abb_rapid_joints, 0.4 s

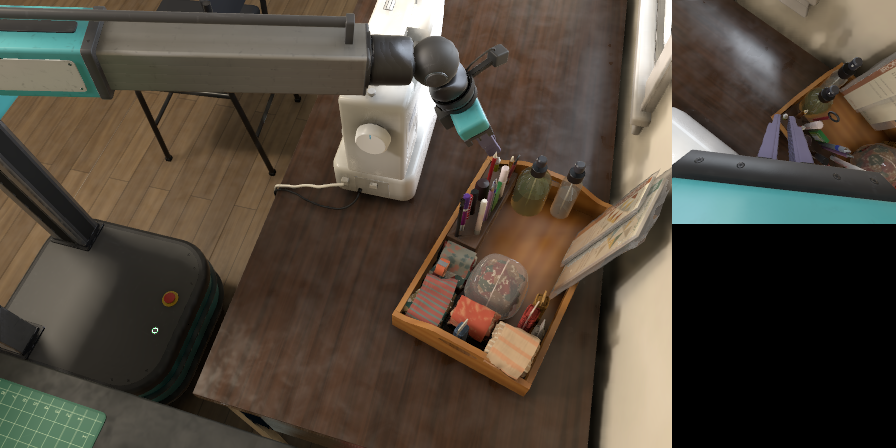R joints -18 82 357 6 -56 166, 982 322 129, 39 22 -89, 48 -87 0, 14. Torso joints 701. Camera 982 -363 981, -23 46 -86, 95 29 -10
MoveAbsJ [-17.7,82.0,357.3,6.2,-56.1,166.5], vmax, fine, tool0;
g_MoveTo 14.3;
Set_torso [700.9];

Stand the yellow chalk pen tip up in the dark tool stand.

MoveAbsJ [-17.7,86.6,332.0,5.8,-60.6,167.0], vmax, fine, tool0;
g_MoveTo 44.3;
